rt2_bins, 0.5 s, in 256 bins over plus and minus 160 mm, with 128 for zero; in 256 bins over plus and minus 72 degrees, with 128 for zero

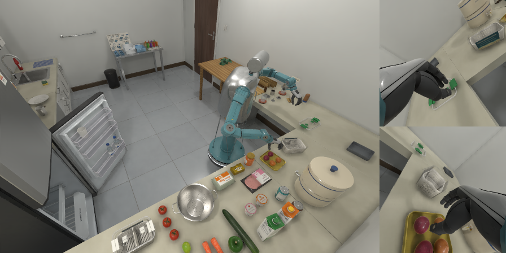R 440 -322 847, 19 5 -98, 85 49 19, 59, tips 15 10 125, 21 84 126, 4 84 126. L 516 249 959, 13 -7 -99, -86 49 -14, 14, tips 15 -32 125, 21 -61 126, 4 -61 125. Base. Camera 262 -1455 1950, -35 64 -68, 88 47 -1

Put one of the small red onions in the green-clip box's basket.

0 126 129 112 128 128 129 96 128 128 128 128 128 128 128 128 128 128 128 128 128 128 128 217 128 128 128 128 128 128 128 128 128 128 128 128
